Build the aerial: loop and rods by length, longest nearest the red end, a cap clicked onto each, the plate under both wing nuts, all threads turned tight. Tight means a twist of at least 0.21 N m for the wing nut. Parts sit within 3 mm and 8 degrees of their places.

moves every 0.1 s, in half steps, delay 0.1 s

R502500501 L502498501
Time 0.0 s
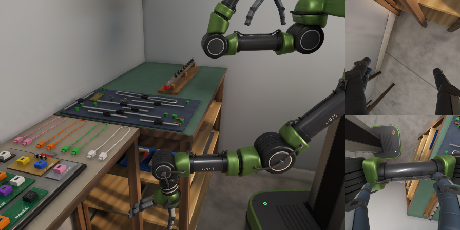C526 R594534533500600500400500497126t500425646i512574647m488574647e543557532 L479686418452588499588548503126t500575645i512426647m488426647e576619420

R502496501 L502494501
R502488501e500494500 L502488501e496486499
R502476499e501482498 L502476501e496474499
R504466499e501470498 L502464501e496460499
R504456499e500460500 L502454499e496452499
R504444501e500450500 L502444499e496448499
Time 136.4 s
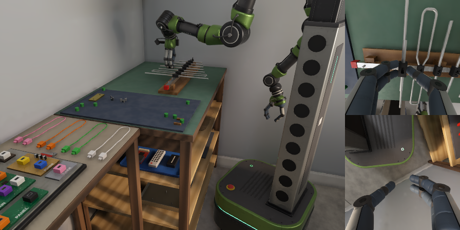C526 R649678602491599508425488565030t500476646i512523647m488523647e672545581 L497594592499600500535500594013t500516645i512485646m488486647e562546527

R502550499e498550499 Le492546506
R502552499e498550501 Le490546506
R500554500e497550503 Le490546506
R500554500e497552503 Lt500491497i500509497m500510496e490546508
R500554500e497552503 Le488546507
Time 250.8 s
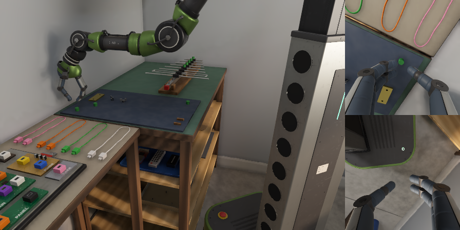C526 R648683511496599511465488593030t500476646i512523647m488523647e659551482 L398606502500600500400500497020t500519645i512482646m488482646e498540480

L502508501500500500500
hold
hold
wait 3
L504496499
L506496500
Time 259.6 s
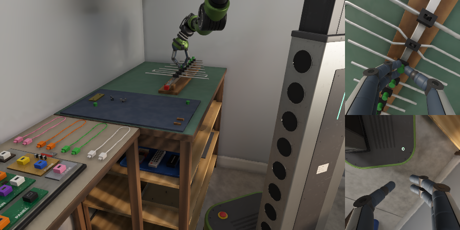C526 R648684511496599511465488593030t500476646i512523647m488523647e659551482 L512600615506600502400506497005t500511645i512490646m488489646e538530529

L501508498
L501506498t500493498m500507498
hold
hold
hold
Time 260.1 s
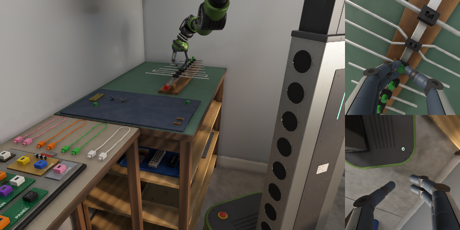C526 R648684512496599511465488593030t500476646i512523647m488523647e659551482 L512602615506600502400506497005t500511645i512490646m488489646e538530530

hold
Lt500496499i500503499m500504499
Lt500500499i500501500m500500501
Lt500501500i500498500m500499500
Lt500503500i500497500m500497500
Lt500504500i500496500m500496499
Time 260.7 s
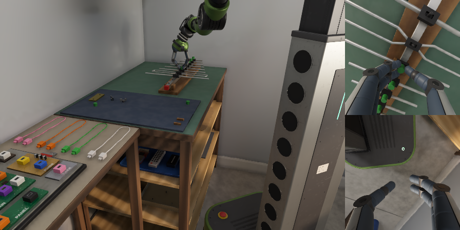C526 R648684511496599511465488593030t500476646i512523647m488523647e659551482 L512602615506600502400506497007t500513646i512488647m488488647e538530530

Lt500506500i500494500m500494500
Lm500495500
Li500497500m500497500
hold
hold
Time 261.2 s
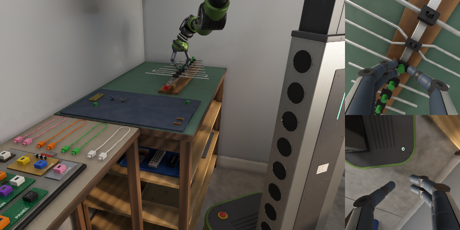C526 R648684511496599511465488593030t500476646i512523647m488523647e659551482 L512602615506600502400506497020t500519646i512482647m488482647e538530530

L501494498
L503486497
L505478497499500504500t500494500i500505500m500505500
L507476498497502510500
L507480498496502514500t500494500i500505500m500505500
L507486498t500494500i500505500m500505500
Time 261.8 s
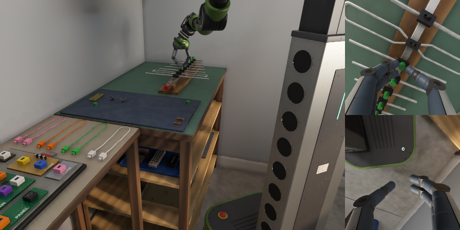C526 R648684511496599511465488593030t500476646i512523647m488523647e659551482 L513599615503600501400503497012t500514646i512486647m488485647e539530530

L507492498t500494500i500505500m500505500
Lt500494500i500505500m500505500
Lt500495500i500505500m500505500
Li500505500m500505500
Lt500497499i500502499m500502499
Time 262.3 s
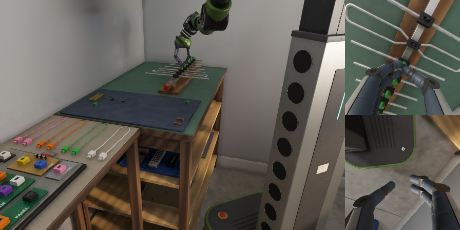C526 R648684511496599511465488593030t500476646i512523647m488523647e659551482 L514597615500600501400500498000t500506646i512493647m488492647e540530530

Lt500494497i500504498m500505498
Lt500492496i500506497m500506497
Lt500492496m500506497
L501502498498498499500t500498500i500502500m500501500
L501506498t500499500m500501500
L501512498
L499518498i500501499
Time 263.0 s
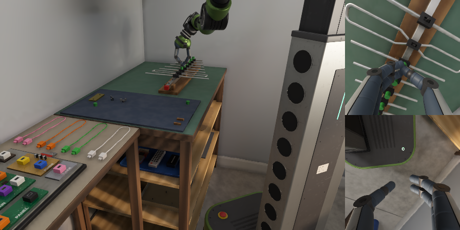C526 R648684511496599511465488593030t500476646i512523647m488523647e659551482 L514598615500600500400500497000t500504645i512495646m488495646e540529530

L499524496
L500534492t500496498i500504498m500504498
L500538492t500494497i500507497m500507497
L502538492
L503538490
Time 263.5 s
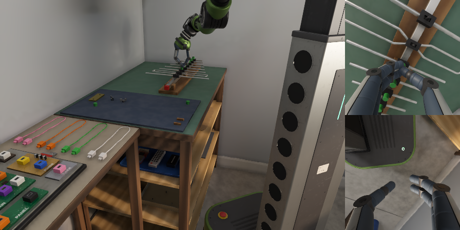C526 R648684511496599512465488593030t500476646i512523647m488523647e659551482 L513600615499600501400499497000t500501642i512494646m488492647e540528531

hold
L501532490t500496500
L501522490
L502512492
L502502494
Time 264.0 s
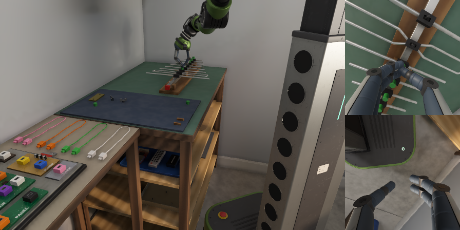C526 R648684511496599512465488593030t500476646i512523647m488523647e659551482 L513600615500600501400500497000t500500642i512495646m488492647e540528531

L501494496
L501486496
L501484496
Lt500496498i500505498m500506497
Lt500497498
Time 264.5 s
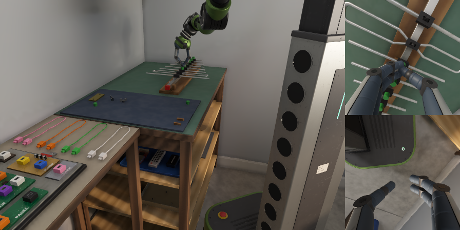C526 R648684512496599511465488593030t500476646i512523647m488523647e659551482 L514598615500600500400500497000t500500644i512495646m488494646e540529531

hold
Lt500496498i500506498m500506498
hold
hold
Lt500501501i500501499m500502499
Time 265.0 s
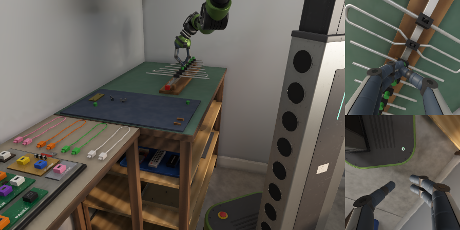C526 R648684511496599511465488593030t500476646i512523647m488523647e659551482 L514598615500600500400500497000t500501643i512495646m488495646e540529530

Lm500501499
hold
Lm500502499
hold
Lt500501500
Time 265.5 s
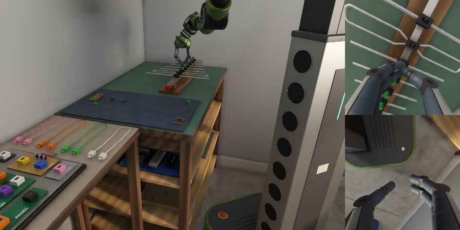C526 R648684511496599511465488593030t500476646i512523647m488523647e659551482 L514598615500600500400500497000t500502644i512494646m488494647e540529530

hold
hold
hold
hold
L499486496t500499500
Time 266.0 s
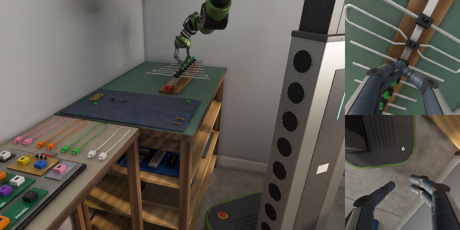C526 R648684511496599511465488593030t500476646i512523647m488523647e659551482 L514598615500600500400500497000t500502644i512494646m488494647e540529530

L500476492
L500474467500498500500t500504501i500499500m500499500
L502482436t500511501i500492500m500492500
L501492401500496500500t500516501i500488500m500489500
L501496376t500513501m500490500
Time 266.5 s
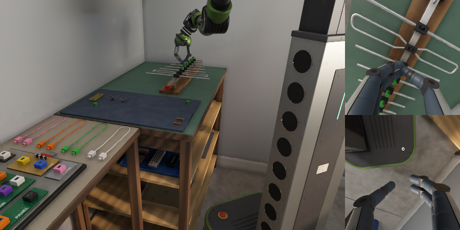C526 R648684512496599511465488593030t500476646i512523647m488523647e659551482 L514594610500600500400500496000t500506645i512493646m488492647e541534525

L502498360500496500500
L503500354500494500500m500497500
L504500352498494499500
L504500352498494499500
L504500352498494499500
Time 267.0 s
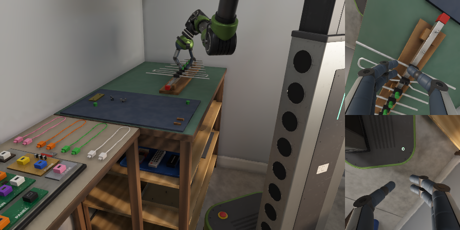C526 R648684511496599511465488593030t500476646i512523647m488523647e659551482 L514593580500600501400500492019t500519646i512482646m488483647e543550497

L504500350498494499500
L504500352498494499500
L504500352500494500500
L504500352500494500500
L505504355498494499500
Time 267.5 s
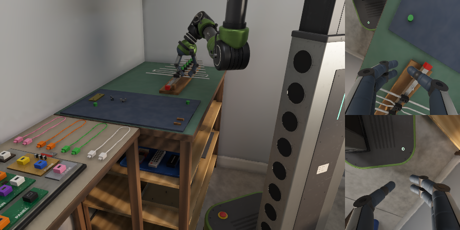C526 R648684511496599511465488593030t500476646i512523647m488523647e659551482 L515593547500600500401500488019t500519646i512482646m488482647e547554466

L504524373
L503546395498496501500
L501560432
L501562465500498500500
L501550490
